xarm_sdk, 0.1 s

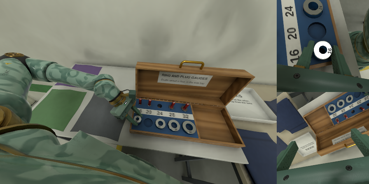R 295 -199 500, 12 1 -99, 0 100 1, 110. L 298 99 67, -7 -67 -74, -99 10 0, 36. Base. Head 23 52. Camera 145 29 483, 57 24 -78, 39 -92 0
right.set_servo_cartesian([295.2, -198.9, 499.9, 179.6, 7.1, 180.0])
right.set_gripper_position(850)
left.set_servo_cartesian([298.4, 99.4, 67.0, 179.9, -42.2, -95.7])
left.set_gripper_position(274)
base.move(0.0, 0.0, 0.0)
head.move(22.8, 51.6)

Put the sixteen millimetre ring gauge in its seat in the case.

right.set_servo_cartesian([295.2, -199.0, 499.9, 179.6, 7.1, 180.0])
left.set_servo_cartesian([298.6, 99.4, 63.5, 179.8, -42.2, -95.7])
left.set_gripper_position(195)
head.move(22.7, 51.7)
